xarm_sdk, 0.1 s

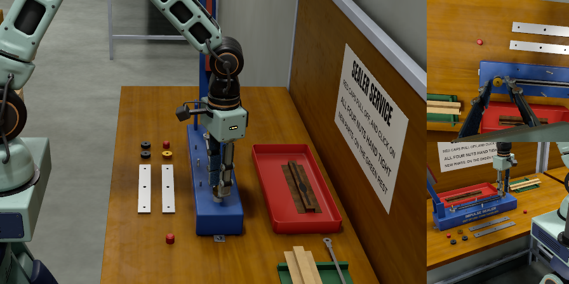R 463 68 105, 0 1 -100, -34 94 0, 37. Base. Camera 324 -1057 806, 9 88 -47, 100 -9 4
arm.set_servo_cartesian([463.3, 67.7, 104.7, 179.8, 0.2, -160.1])
arm.set_gripper_position(228)
base.move(0.0, 0.0, 0.0)

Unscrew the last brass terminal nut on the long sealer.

arm.set_servo_cartesian([462.3, 67.8, 97.7, 179.7, 0.3, -159.9])
